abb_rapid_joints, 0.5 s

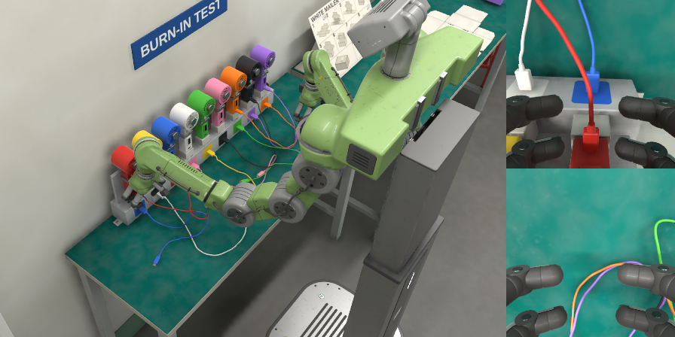R joints 23 -18 56 76 118 150 6, 426 -341 111, 0 0 -100, 0 100 0, 39, tips 19 -27 131, 18 27 130, -18 27 130, -18 -27 131. L joints 13 21 19 69 145 117 39, 631 302 108, 26 -1 -97, 0 100 -1, 40, tips 18 28 131, 18 -28 130, -18 -28 130, -18 28 131. Torso joints 759. Base. Camera -345 1065 1531, 40 -55 -73, -79 -61 3
T_ROB_R: MoveAbsJ [22.6,-18.1,55.5,76.2,117.9,150.1,5.6], vmax, fine, tool0;
T_ROB_R: g_MoveTo 38.5;
T_ROB_R: Set_thumb [18.6,-27.1,130.9];
T_ROB_R: Set_index [18.4,27.4,130.4];
T_ROB_R: Set_middle [-18.4,27.3,130.4];
T_ROB_R: Set_ring [-18.4,-27.0,130.6];
T_ROB_L: MoveAbsJ [12.5,21.1,19.3,69.3,144.7,117.1,39.3], vmax, fine, tool0;
T_ROB_L: g_MoveTo 39.6;
T_ROB_L: Set_thumb [18.4,27.6,130.9];
T_ROB_L: Set_index [18.4,-28.0,130.2];
T_ROB_L: Set_middle [-18.4,-27.9,130.2];
T_ROB_L: Set_ring [-18.4,27.7,130.8];
Set_torso [759.1];
Set_base [0.0,0.0,0.0];

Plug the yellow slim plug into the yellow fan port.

T_ROB_R: g_MoveTo 38.3;
T_ROB_R: Set_thumb [18.6,-27.5,131.2];
T_ROB_R: Set_index [18.4,27.2,130.3];
T_ROB_R: Set_middle [-18.4,27.9,130.7];
T_ROB_R: Set_ring [-18.4,-27.0,130.4];
T_ROB_L: MoveAbsJ [13.0,5.3,32.1,83.1,129.9,137.3,32.0], vmax, fine, tool0;
T_ROB_L: g_MoveTo 38.6;
T_ROB_L: Set_thumb [18.4,27.4,130.9];
T_ROB_L: Set_index [18.4,-26.7,130.3];
T_ROB_L: Set_middle [-18.4,-27.5,130.1];
T_ROB_L: Set_ring [-18.4,27.4,130.3];
